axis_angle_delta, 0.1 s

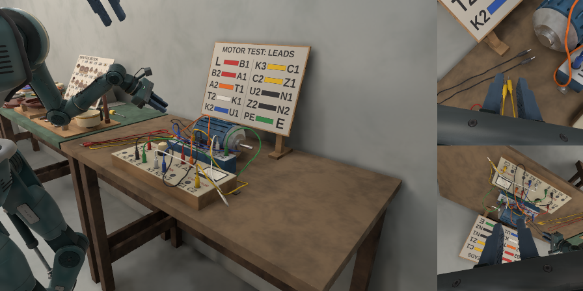R 426 -195 469, 35 34 -87, -93 19 -31, 20. L 476 326 153, 74 19 -64, -17 -87 -46, 20. Base. Camera 556 -858 456, 11 92 -37, 99 -11 0

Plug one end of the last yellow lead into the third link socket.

right position: 0.0 0.0 0.0
left position: -0.2 2.9 -3.7; rotation: -0.84 -0.17 0.52 15.4
base: 0.0 0.0 0.0
